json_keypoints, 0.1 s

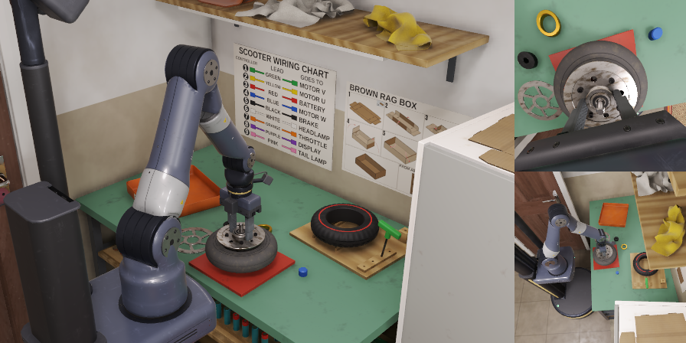R 420 104 109, 1 0 -100, 5 -100 0, 50. Base. Camera -595 -1011 1060, 62 64 -45, 72 -70 -1
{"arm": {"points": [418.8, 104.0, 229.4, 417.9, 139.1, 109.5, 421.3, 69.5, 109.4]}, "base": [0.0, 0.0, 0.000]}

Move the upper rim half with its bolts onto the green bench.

{"arm": {"points": [418.7, 103.6, 234.6, 417.9, 134.1, 114.8, 420.9, 74.3, 114.5]}, "base": [0.2, -0.1, 0.000]}
